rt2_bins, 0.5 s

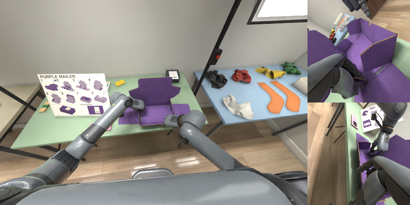R 378 -125 80, 11 -16 -98, 55 83 -7, 62, tips 17 -8 123, 28 96 126, 6 44 75, -13 40 67. L 548 66 30, 25 2 -97, -8 100 0, 0, tips 15 -40 122, 24 -52 123, 6 -55 124, -13 -56 121. Base. Head -4 52. Camera 122 -6 662, 62 -4 -79, -7 -100 0

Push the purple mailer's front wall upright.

0 138 133 112 128 128 128 101 128 130 128 127 125 128 128 128 129 128 128 127 128 128 128 128 128 128 255 128 128 128 128 128 128 128 128 128 128 128 128 128 128 128 128 128
